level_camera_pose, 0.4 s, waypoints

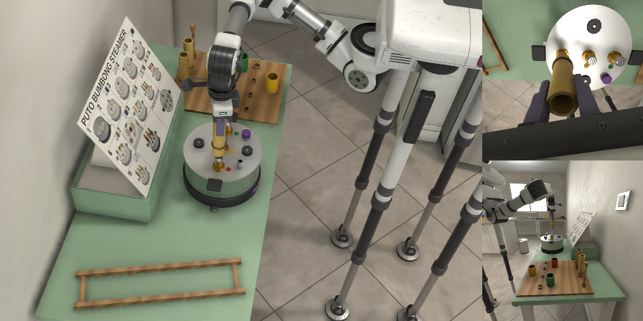R 3 1182 1081, 0 100 0, -12 0 99, 31. Base. Camera 1481, 4 77 63, 100 -5 0
R501795520500600500488500599031 B500500500

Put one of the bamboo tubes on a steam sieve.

R504800520490599498488501599000 B500501500
